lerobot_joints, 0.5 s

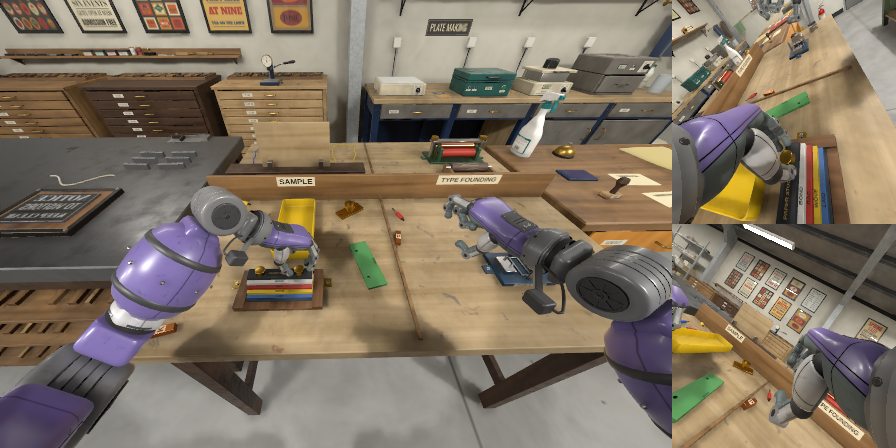R joints 14 48 10 132 51 -41 6, 479 -230 1054, 57 25 -79, 72 32 62, 28, tips 16 17 107, 16 76 108, 6 43 74, -10 40 66. L joints 53 30 -28 110 60 -85 -18, 466 84 947, -2 -1 -100, -47 88 0, 29, tips 15 -25 124, 24 -69 125, 6 -69 125, -10 -40 66. Torso joints 469. Base. Head 0 42. Camera 152 0 1364, 74 0 -67, 0 -100 0
{"right_j1.pos": 13.7, "right_j2.pos": 48.3, "right_j3.pos": 9.7, "right_j4.pos": 132.3, "right_j5.pos": 50.9, "right_j6.pos": -41.0, "right_j7.pos": 5.6, "right_grip.pos": 29, "right_thumb_x.pos": 16.1, "right_thumb_y.pos": 16.8, "right_thumb_z.pos": 107.1, "right_index_x.pos": 16.1, "right_index_y.pos": 76.4, "right_index_z.pos": 107.7, "right_middle_x.pos": 6.4, "right_middle_y.pos": 43.2, "right_middle_z.pos": 74.3, "right_ring_x.pos": -9.9, "right_ring_y.pos": 40.5, "right_ring_z.pos": 65.5, "left_j1.pos": 53.3, "left_j2.pos": 29.8, "left_j3.pos": -28.1, "left_j4.pos": 109.9, "left_j5.pos": 59.9, "left_j6.pos": -85.4, "left_j7.pos": -18.3, "left_grip.pos": 31, "left_thumb_x.pos": 14.6, "left_thumb_y.pos": -24.6, "left_thumb_z.pos": 124.4, "left_index_x.pos": 24.3, "left_index_y.pos": -69.1, "left_index_z.pos": 125.2, "left_middle_x.pos": 6.1, "left_middle_y.pos": -69.0, "left_middle_z.pos": 125.4, "left_ring_x.pos": -9.9, "left_ring_y.pos": -40.5, "left_ring_z.pos": 65.9, "t1.pos": 468.5, "forward.pos": 0.0, "left.pos": 0.0, "turn_left.pos": 0.0, "pan.pos": -0.1, "tilt.pos": 41.9}

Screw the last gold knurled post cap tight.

{"right_j1.pos": 13.7, "right_j2.pos": 48.3, "right_j3.pos": 9.7, "right_j4.pos": 132.3, "right_j5.pos": 50.9, "right_j6.pos": -41.0, "right_j7.pos": 5.6, "right_grip.pos": 29, "right_thumb_x.pos": 16.1, "right_thumb_y.pos": 16.7, "right_thumb_z.pos": 107.2, "right_index_x.pos": 16.0, "right_index_y.pos": 76.5, "right_index_z.pos": 107.7, "right_middle_x.pos": 6.5, "right_middle_y.pos": 43.2, "right_middle_z.pos": 74.4, "right_ring_x.pos": -9.9, "right_ring_y.pos": 40.4, "right_ring_z.pos": 65.0, "left_j1.pos": 53.4, "left_j2.pos": 29.9, "left_j3.pos": -28.7, "left_j4.pos": 110.5, "left_j5.pos": 58.6, "left_j6.pos": -85.3, "left_j7.pos": -18.1, "left_grip.pos": 21, "left_thumb_x.pos": 14.7, "left_thumb_y.pos": -29.6, "left_thumb_z.pos": 124.4, "left_index_x.pos": 23.3, "left_index_y.pos": -64.1, "left_index_z.pos": 125.2, "left_middle_x.pos": 6.1, "left_middle_y.pos": -64.0, "left_middle_z.pos": 125.4, "left_ring_x.pos": -9.9, "left_ring_y.pos": -40.5, "left_ring_z.pos": 65.5, "t1.pos": 468.5, "forward.pos": -0.1, "left.pos": -0.1, "turn_left.pos": 0.0, "pan.pos": -0.1, "tilt.pos": 41.9}
